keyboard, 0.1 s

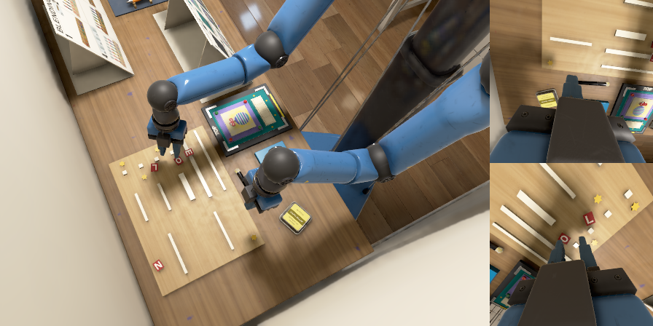R -154 955 433, -3 98 -20, -99 0 17, 30. L 74 888 259, -19 98 -8, -42 0 91, 0. Base. Camera 1022, 6 92 39, 100 -6 0

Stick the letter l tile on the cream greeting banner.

R> a12 r1 s8 k1 q4
